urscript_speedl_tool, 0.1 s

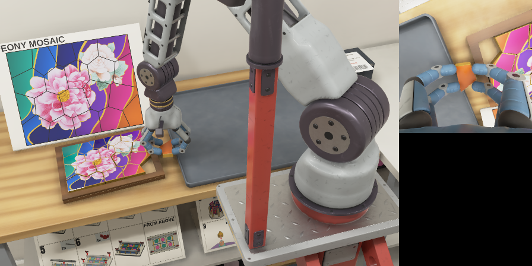R -120 859 993, 1 100 0, -100 1 2, 25, tips 18 -22 130, 18 19 130, -18 19 130, -18 -18 130. Base. Camera 903, -2 63 78, 100 4 0

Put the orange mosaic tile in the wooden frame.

speedl(in_tool([0.076, 0.119, 0.014, -0.04, 0.02, -0.47]), a=5)
rq_move(234)
set_thumb([0.000, 0.000, 0.000])
set_index([0.000, 0.000, 0.000])
set_middle([0.000, 0.000, 0.000])
set_ring([0.000, 0.000, 0.000])
set_base([0.000, 0.000, 0.00])
